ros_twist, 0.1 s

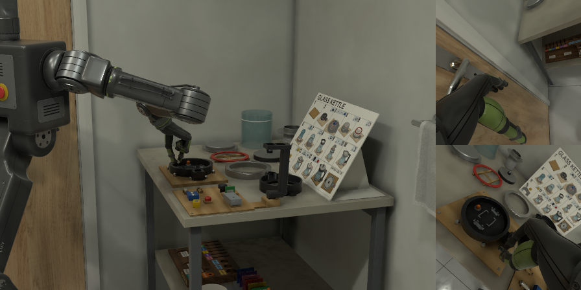R 437 -291 78, 0 2 -100, 82 -57 -1, 0, tips 16 35 125, 17 54 125, 6 45 63, -10 43 56, -22 42 51. L 444 286 116, -2 2 -100, -97 23 2, 96, tips 15 12 123, 21 -106 124, 4 -106 125, -13 -107 122, -28 -104 102. Base. Camera -1294 -1313 623, 87 44 -24, 45 -89 0

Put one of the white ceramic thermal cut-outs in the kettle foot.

right_twist: {linear: {x: 0.000, y: 0.000, z: 0.000}, angular: {x: 0.00, y: 0.00, z: 0.00}}
right_gripper: {position: 0.000}
right_thumb: {thumb_x: 0.000, thumb_y: 0.000, thumb_z: 0.000}
right_index: {index_x: 0.000, index_y: 0.000, index_z: 0.000}
right_middle: {middle_x: 0.000, middle_y: 0.000, middle_z: 0.000}
right_ring: {ring_x: 0.000, ring_y: 0.000, ring_z: 0.000}
right_little: {little_x: 0.000, little_y: 0.000, little_z: 0.000}
left_twist: {linear: {x: 0.000, y: 0.000, z: 0.000}, angular: {x: 0.00, y: 0.00, z: 0.00}}
left_gripper: {position: 0.096}
left_thumb: {thumb_x: 0.000, thumb_y: 0.000, thumb_z: 0.000}
left_index: {index_x: 0.000, index_y: 0.000, index_z: 0.000}
left_middle: {middle_x: 0.000, middle_y: 0.000, middle_z: 0.000}
left_ring: {ring_x: 0.000, ring_y: 0.000, ring_z: 0.000}
left_little: {little_x: 0.000, little_y: 0.000, little_z: 0.000}
cmd_vel: {linear: {x: -0.004, y: 0.006}, angular: {z: 0.03}}
